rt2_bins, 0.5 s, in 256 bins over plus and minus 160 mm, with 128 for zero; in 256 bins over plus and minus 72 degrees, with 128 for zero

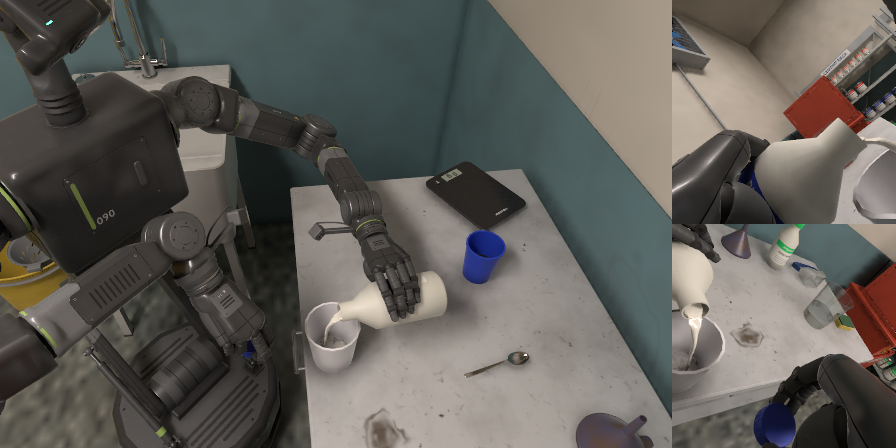R 421 -32 178, -1 0 -100, 100 -2 -1, 33, tips 15 22 124, 24 71 126, 6 70 125, -10 43 56, -22 41 51. L 556 183 142, 63 -41 -66, -50 43 -75, 73, tips 17 -5 124, 20 -98 126, 4 -87 125, -12 -88 122, -28 -89 109. Camera 782 -261 880, -43 54 -72, 79 62 0

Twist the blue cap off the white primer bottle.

0 128 128 128 128 128 128 205 128 128 128 128 128 128 128 128 128 128 128 128 128 128 128 127 128 128 128 128 128 101 128 128 128 128 128 128 128 128 128 128 128 128 128 128 128
